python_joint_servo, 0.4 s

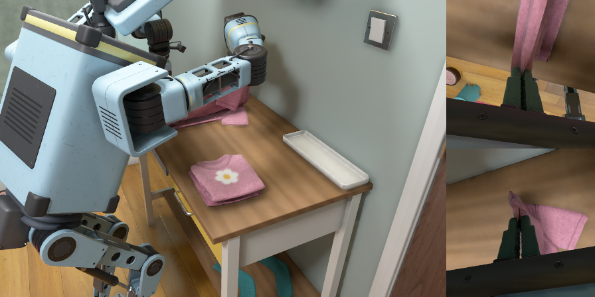R joints 125 13 -86 68 80 -86 77, 660 -58 153, 29 3 -96, -36 -92 -14, 5. L joints 143 20 -96 123 107 -88 78, 356 64 152, 6 14 -99, -38 -91 -15, 3. Torso joints 367. Base. Camera -391 -940 659, 62 58 -52, 69 -73 1
right.servo_j([2.190, 0.226, -1.496, 1.180, 1.400, -1.496, 1.349])
right.gripper.move(0.005)
left.servo_j([2.497, 0.354, -1.682, 2.155, 1.869, -1.541, 1.362])
left.gripper.move(0.003)
torso.move(0.367)
base.move(0.000, 0.000, 0.000)

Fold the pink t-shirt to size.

right.servo_j([2.196, 0.199, -1.488, 1.140, 1.407, -1.477, 1.344])
right.gripper.move(0.000)
left.servo_j([2.513, 0.376, -1.685, 2.156, 1.876, -1.573, 1.344])
left.gripper.move(0.000)
